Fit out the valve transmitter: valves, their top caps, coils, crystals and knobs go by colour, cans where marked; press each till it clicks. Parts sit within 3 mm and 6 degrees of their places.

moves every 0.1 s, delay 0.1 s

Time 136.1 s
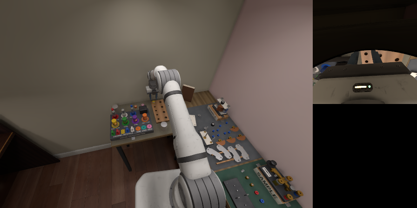C546 R492689442500600500597500522038e510585362

hold
hold
hold
hold
R500509499
R500517499501500500491
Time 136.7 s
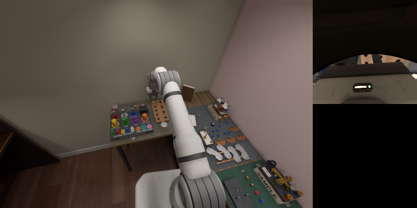C546 R492691442500600500598500522038e510587363

R500519499
R500515499
R500509500
hold
hold
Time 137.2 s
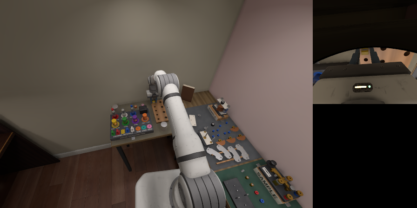C546 R492698442500600501598500522029e509590364

R500499499500500500472
hold
hold
hold
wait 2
R500489500
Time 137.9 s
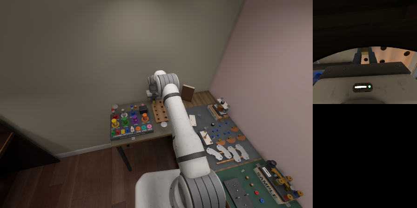C546 R492698442500600501598500522020e509590364

R500478499500498500500
R498469496500492500500
R495466492499486500500
R489466486499483500500
R485469479500482500500
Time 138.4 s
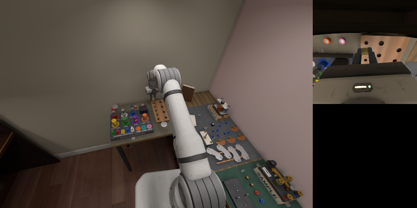C546 R491684439500600500593500536020e509581361

R481475474500482500500
R479481470500482500500
R477488468500482500500
R477491467500482499500
R477495466499482500500
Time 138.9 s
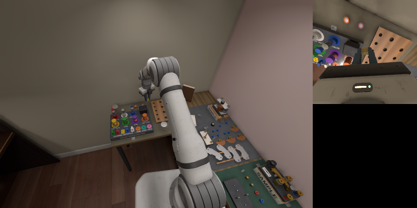C546 R479674423500600501574499567020e503563349

R476497466499482500500
R476498466500482500500
R476499466500482500500
R476499466500482500500
R476499467499482500500
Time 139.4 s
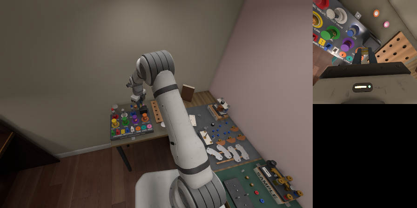C546 R465673405500600501547499588020e496554340

R476499466499482500500
R476499466500482500500
R476500466500482500500
R476502467500482500500
R476504467500482500500
